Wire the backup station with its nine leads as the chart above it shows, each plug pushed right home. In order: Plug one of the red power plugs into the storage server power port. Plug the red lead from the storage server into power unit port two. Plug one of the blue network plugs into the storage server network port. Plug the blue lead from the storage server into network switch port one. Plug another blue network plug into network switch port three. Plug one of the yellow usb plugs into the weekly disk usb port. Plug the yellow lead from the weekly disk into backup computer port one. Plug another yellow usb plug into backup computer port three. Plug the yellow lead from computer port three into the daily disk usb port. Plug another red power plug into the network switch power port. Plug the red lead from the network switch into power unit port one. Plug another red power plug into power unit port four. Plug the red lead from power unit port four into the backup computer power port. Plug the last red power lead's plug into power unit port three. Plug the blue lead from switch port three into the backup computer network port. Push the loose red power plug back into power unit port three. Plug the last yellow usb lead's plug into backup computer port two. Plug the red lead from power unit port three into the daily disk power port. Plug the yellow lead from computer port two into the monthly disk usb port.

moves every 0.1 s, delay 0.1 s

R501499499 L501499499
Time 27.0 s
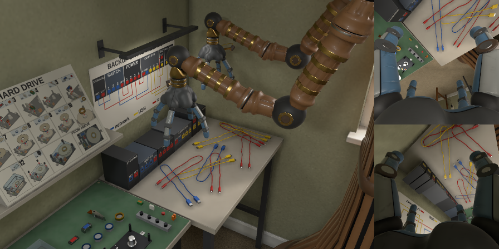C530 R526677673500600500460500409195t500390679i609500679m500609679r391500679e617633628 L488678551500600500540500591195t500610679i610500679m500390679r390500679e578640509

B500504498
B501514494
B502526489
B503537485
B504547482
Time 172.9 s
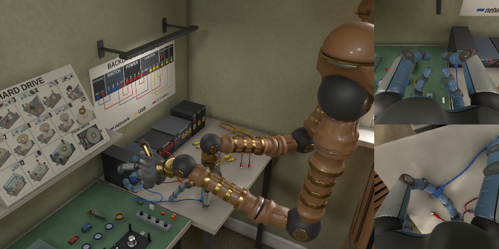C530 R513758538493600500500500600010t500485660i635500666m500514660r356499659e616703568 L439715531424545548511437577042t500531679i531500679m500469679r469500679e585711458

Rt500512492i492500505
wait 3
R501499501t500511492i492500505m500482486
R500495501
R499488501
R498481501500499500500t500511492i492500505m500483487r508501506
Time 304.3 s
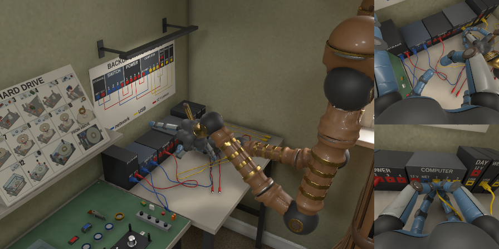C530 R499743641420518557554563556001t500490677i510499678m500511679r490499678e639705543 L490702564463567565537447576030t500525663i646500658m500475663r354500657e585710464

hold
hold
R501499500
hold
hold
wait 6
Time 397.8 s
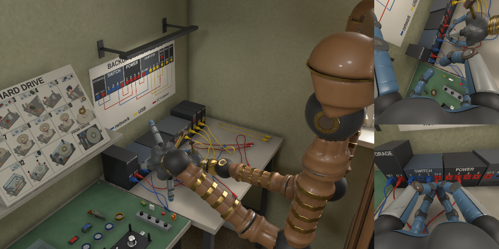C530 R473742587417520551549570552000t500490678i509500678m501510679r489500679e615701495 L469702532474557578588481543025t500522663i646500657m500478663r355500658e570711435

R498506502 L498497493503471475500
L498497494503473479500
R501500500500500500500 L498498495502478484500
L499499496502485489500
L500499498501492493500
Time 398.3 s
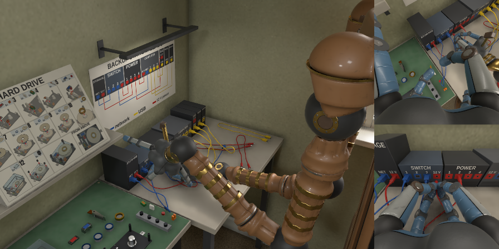C530 R472744587417520552550569552000t500490678i509500678m501510679r489500679e615702497 L467701528464566566544450574025t500522663i646500657m500478663r355500658e569710436

L501499500500497497500
hold
hold
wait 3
R501498501
hold
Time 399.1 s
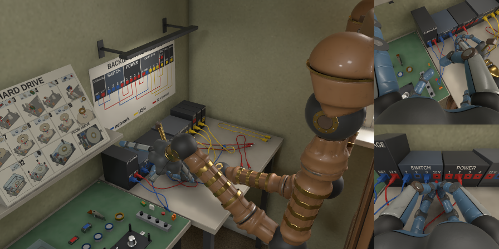C530 R472744587417520552550569552000t500490678i509500678m501510679r489500679e615702496 L467702527463567564538448576025t500522663i646500657m500478663r355500658e568710437

hold
hold
R499499501500501501500
R496498503501503501500
R496498503
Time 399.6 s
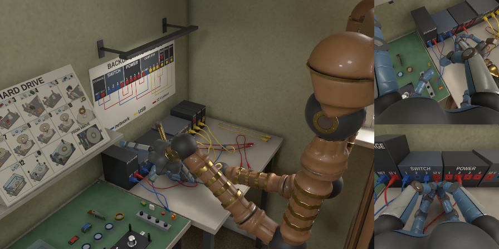C530 R471744588418519554550569552000t500490678i509500678m501510679r489500679e614702497 L467702527463567564538448576025t500522663i646500657m500478663r355500658e568710437

R497499502500501500500
R498499501
hold
hold
R502498501500501501500
R500498502
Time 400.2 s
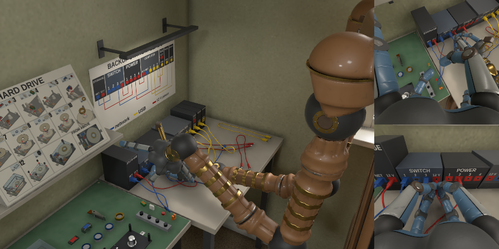C530 R470744589419519555551569551000t500490678i509500678m501510679r489500679e612701497 L467702527463567564538448576025t500522663i646500657m500478663r355500658e568710437

R498498502
R497498502
R497499502
R498500503
R497500504
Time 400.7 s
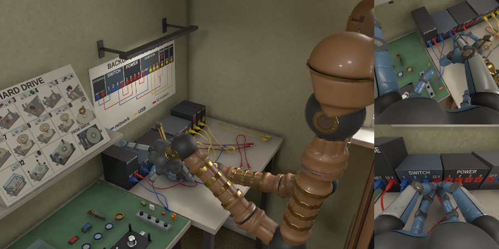C530 R468743590419519555551569551000t500490678i509500678m501510679r489500679e611701498 L467702527463567564538448576025t500522663i646500657m500478663r355500658e568710437

R496499504
R495499504
R495499505
R494499505
R494499505
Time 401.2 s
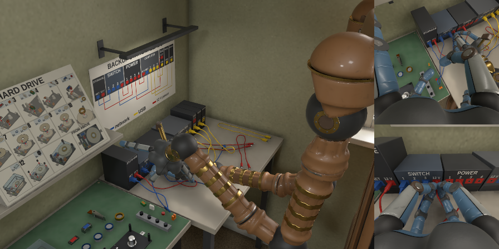C530 R467743591419519555551569551000t500491678i509501678m501510679r489500679e609701499 L467702527463567564538448576025t500522663i646500657m500478663r355500658e568710437

R493498505
hold
R500500501
hold
hold
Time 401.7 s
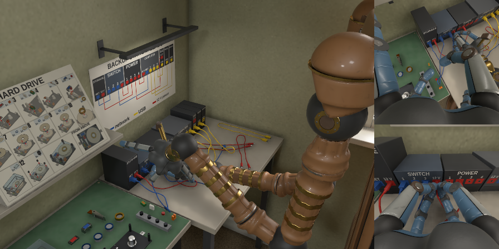C530 R467744591419519555551569551000t500491678i509501678m501510679r489500679e609701499 L467702527463567564538448576025t500522663i646500657m500478663r355500658e568710437

R499498501
hold
hold
R501499500
hold
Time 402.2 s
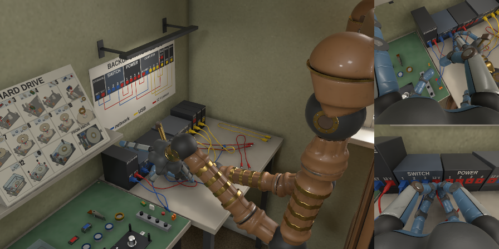C530 R467744591419519555551569551000t500491678i509501678m501510679r489500679e610701499 L467702527463567564538448576025t500522663i646500657m500478663r355500658e568710437

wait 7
Rt500515490i477499484m499475483r525500483
Rt500506495i489499492m499488490r513500491
Rt500494500i505499499m499503498r497500498
Rt500489501i512499501m499510500r491500500
Rt500488502i513499502m499511501r490500501
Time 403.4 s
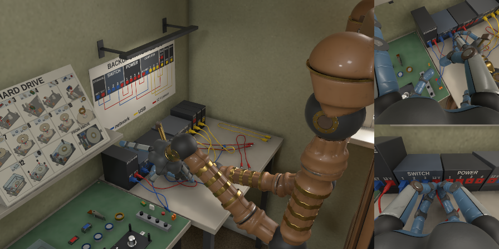C530 R467744591419519555551569551004t500488677i511500677m501512678r487500678e609701500 L467702527463567564538448576025t500522663i646500657m500478663r355500658e568710437

R502499499m499511501r490500501
Rt500498500i504500501m499508501r493500501
Rr495500500
Ri499500500
hold
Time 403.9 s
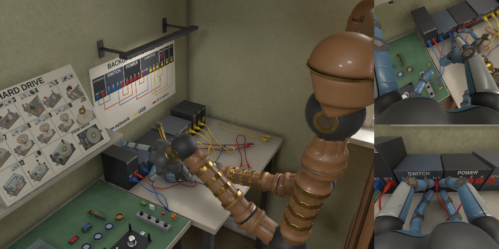C530 R467744591419519555551569551026t500479679i522500679m500524679r476500679e610701499 L467702527463567564538448576025t500522663i646500657m500478663r355500658e568710437

R502498500m499500501r500499501
R503497499m499499501r501499501
R506494497m500498500r502499500
R510490494m500497500r503500500
R514484491t500494500i506500499m501503499r496500499
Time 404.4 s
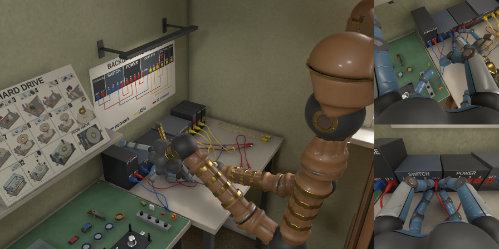C530 R469741589419519555551570551025t500479679i521500679m499523680r477500679e611700495 L467702527463567564538448576025t500522663i646500657m500478663r355500658e568710437

R518479490t500490500i510500499m500508499r490501499
R521473493499501499500i510500500r488500499
R525469501498501498500m500506500r492500500
R528466512498500496500r498500501
R530465524497500494500
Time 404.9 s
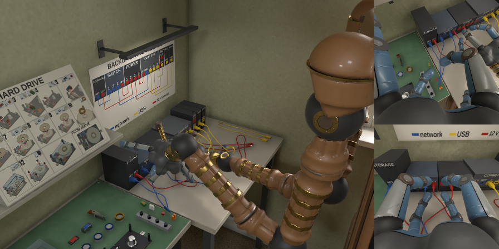C530 R481726588419523555553569550042t500469679i531500679m500531679r467500678e607689475 L467702527463567564538448576025t500522663i646500657m500478663r355500658e568710437

R532464533495500493500r502500500
R535465538494499492500r502500500e455472495
R537467541494499491500e466488511
R538471542493499491500e481508526
R537478541494499491500e499527540
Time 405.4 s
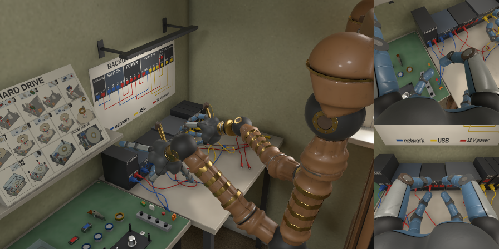C530 R500709608423541550563564544042t500469679i531500679m500531679r469500679e589680475 L467702527463567564538448576025t500522663i646500657m500478663r355500658e568710437

R533485537495500492500e515538548
R527490531495500494500e522538549
R519495521497499496500e522529541
R512498513498499497500e518519528
R506499505e509509514
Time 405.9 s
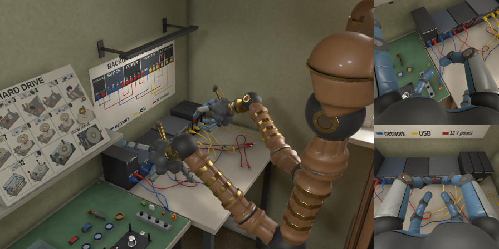C530 R513705622429553545570560540042t500469679i531500679m500531679r469500679e599696497 L467702528463567564538448576025t500522663i646500657m500478663r355500658e568710437

hold
hold
hold
R499503504501500501500e505505506 L508499502497503501500t500499499m500501499
R497507508501500502500e512510514 L518499506493507503500t500497498i498500502m500504497r502500502
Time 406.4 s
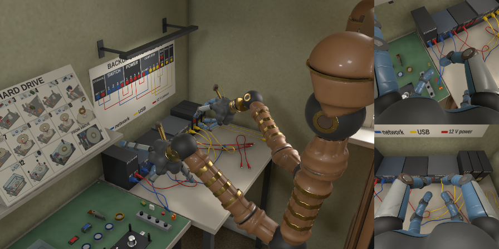C530 R513706623428553545569560540042t500469679i531500679m500531679r469500679e601698498 L468702528464568564540449576025t500522663i646500657m500478663r355500658e568710437

R494512514502500503500e523516525 L530498511488512505500t500499499i499500500m500501499r499500500
R491517519502500504500e533520536 L540499514484517506500t500498499i498500502m500504498r503500502
R490517522502500504500e537521543 L548505517481522506500t500497498i495500504m500506497r505500504
R490515521503500504500e536518545 L552511519480524506500t500496498i493500506r509500508
R492510516503499504500e528512537 L551520518481525505500i491500507m500505498r507500506
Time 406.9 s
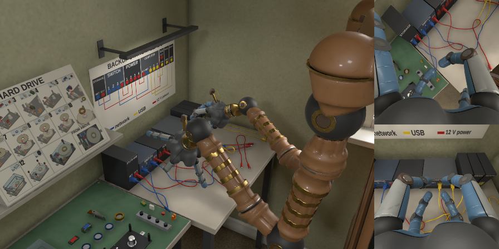C530 R507714633426547548566562542043t500469679i531500679m500531679r469500679e618707517 L491705535475582552570478568014t500518660i640500663m500484659r363500665e567710441

R495504510e518506526 L549529517482525503500t500503503i506500495m500495504r491500492
R498501504501500502500e510503514 L546535515484524502500i507500494
Re504501505 L543539514486523501500
L543542514487523500500i504500496r492500493
L542541514488523500500r495500496
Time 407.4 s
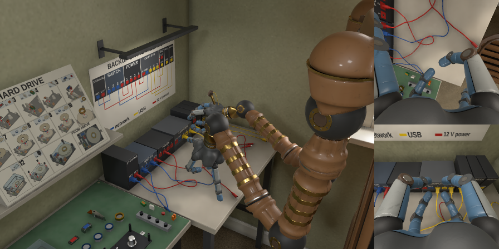C530 R505715636424544548564564543043t500469679i531500679m500531679r469500679e622709524 L516725544491594533595498532021t500521663i644500659m500480663r357500661e570710443

L537536513490521499500r496500496
L531530510492518498500r499500499
L523522507495513498500
L515514504497508499500
L507506501
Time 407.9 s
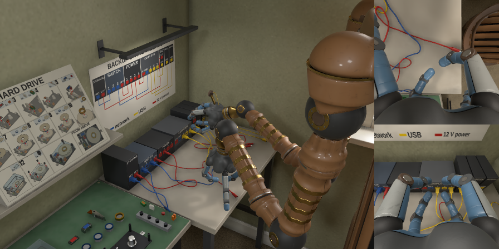C530 R505715636424544548564564543043t500469679i531500679m500531679r469500679e622709524 L532741549500598520600499503022t500521663i646500658m500479663r354500657e570710446

hold
hold
hold
hold
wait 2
R501495493496499502500e504501503 L504499496500497499500
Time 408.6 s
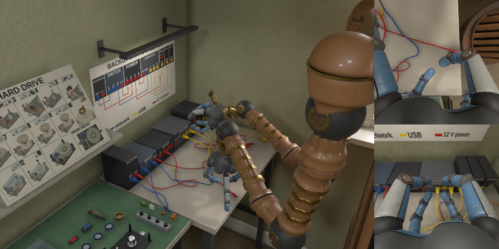C530 R505715636424544548564564543043t500469679i531500679m500531679r469500679e622709524 L532741549501598520600499502022t500521663i646500657m500479663r354500658e570710446

R502490486491499506500e509502504 L509499493500492498500
R503484476484498510500e511502502 L517499490500485497500
R504477468477497514500e503500494 L523499487500479496500
R505472460470496517500e492497485 L525500485500477495500
R505469455466495518500e486495480 L524500485500478495500
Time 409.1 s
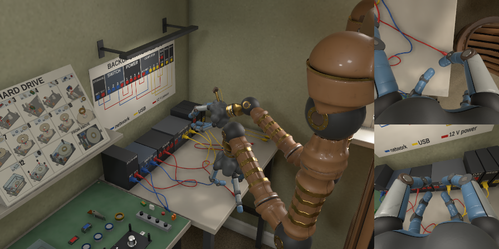C530 R506707624415541532549584523043t500469679i531500679m500531679r469500679e623709518 L540741544501598520596493529022t500521663i646500657m500479663r354500658e576711439

R504467453464494518500e484494480 L519500489500484496500
R504468453463492518500e483492479 L512500493500490498500
R504473452463491517500 L505500497499495499500
R504478453463491516500 L502499499
R503485458466491513500
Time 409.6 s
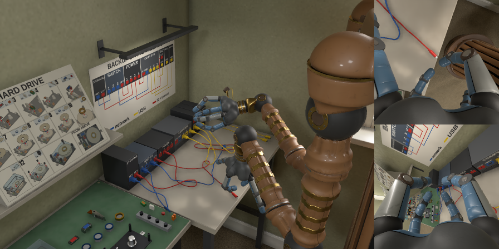C530 R508690597402520499519591463043t500469679i531500679m500531679r469500679e613703502 L547741540501598520586489550022t500521663i646500657m500479663r354500658e578711435

R503490464472491511500
R502495474480493508500
R501499483487495505500e492494491
R501500492493497503500
hold
